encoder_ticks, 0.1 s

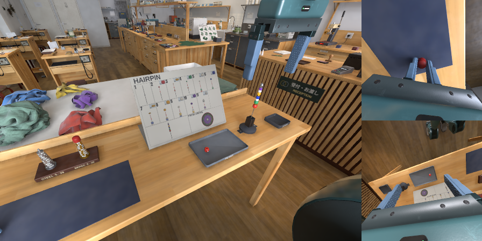R joints -6 129 33 101 -46 102 -150, 348 -332 371, 0 0 -100, 0 100 0, 110. L joints 100 72 -117 108 -92 73 -80, 408 369 17, 0 0 -100, -90 43 0, 23. Torso joints 383. Base. Camera 111 -32 474, 76 -29 -59, -36 -93 0
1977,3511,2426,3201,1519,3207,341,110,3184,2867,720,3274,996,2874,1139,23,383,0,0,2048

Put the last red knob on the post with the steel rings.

1978,3511,2426,3202,1519,3207,341,110,3196,2870,729,3277,1004,2892,1141,13,383,0,0,2048
